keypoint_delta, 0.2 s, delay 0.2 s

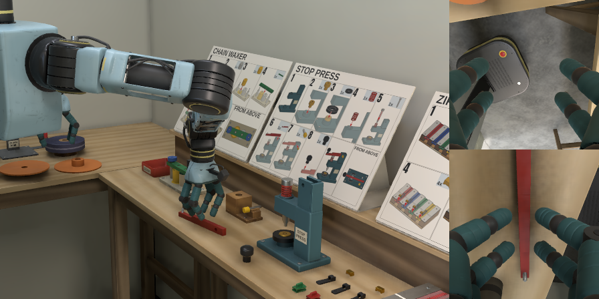R -51 594 1551, 0 100 -1, -75 0 -66, 20, tips 18 -18 131, 19 18 131, -19 18 130, -19 -18 130. L -480 493 1858, 0 100 1, 92 0 39, 62, tips 19 39 131, 19 -39 131, -19 -39 131, -19 40 131. Base. Camera 1432, 0 27 96, 100 -1 0

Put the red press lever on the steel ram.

R500522500492499492509499507t500505500i500494500m500495500r500505500 L500500500504500502496500499t500500500i500500500m500500500r500500500
